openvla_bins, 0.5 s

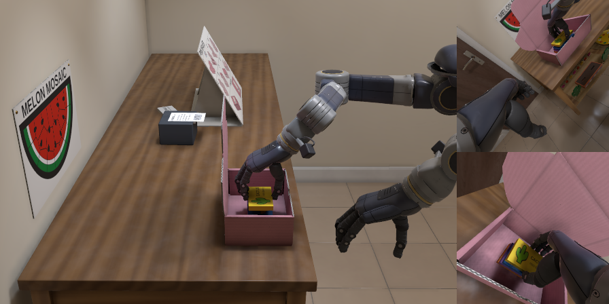R 77 102 1243, -2 88 48, -100 -3 0, 52, tips 15 14 124, 21 81 126, 4 82 125, -12 80 122, -27 79 109. L 258 167 933, -2 90 43, 94 17 -30, 76, tips 15 -2 124, 21 -92 126, 4 -93 126, -12 -93 122, -28 -94 107. Base. Camera 1464, -1 -91 -42

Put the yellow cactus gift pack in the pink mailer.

128 136 132 128 128 128 135 128 113 130 129 137 129 128 133 129 128 130 128 128 129 128 128 128 128 128 128 128 202 128 128 128 128 128 128 128 128 128 128 128 128 128 128 128 128 128 128
